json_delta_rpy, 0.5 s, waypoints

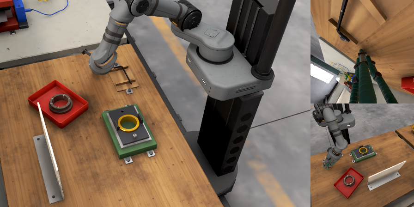R 491 -235 28, -7 -64 -76, 7 76 -64, 24. Base. Camera 820 1041 1209, -30 -61 -73, -92 38 6

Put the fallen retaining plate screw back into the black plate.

{"arm": {"position": {"x": 0.4, "y": 4.8, "z": 1.4}, "rotation": {"roll": -25.9, "pitch": 2.4, "yaw": -0.5}}, "base": {"forward": 0.1, "left": 0.0, "turn_left": 0.0}}
